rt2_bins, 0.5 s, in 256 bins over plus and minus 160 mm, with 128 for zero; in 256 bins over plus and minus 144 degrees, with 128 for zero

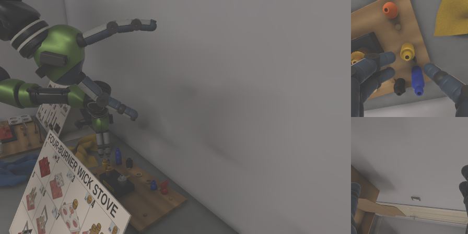R 651 -272 471, 97 -8 -24, 24 -2 97, 126, tips 0 -75 146, 12 74 147, -12 74 147. L 536 182 92, 0 0 -100, -12 99 0, 36, tips 0 27 145, 12 -26 146, -12 -26 147. Base. Camera 632 -698 562, 17 91 -37, 98 -19 0

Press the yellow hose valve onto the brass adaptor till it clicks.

0 128 128 128 128 128 128 0 128 128 128 128 128 128 128 128 128 129 127 98 128 128 128 183 128 128 128 128 128 128 128 128 128 128 128 128
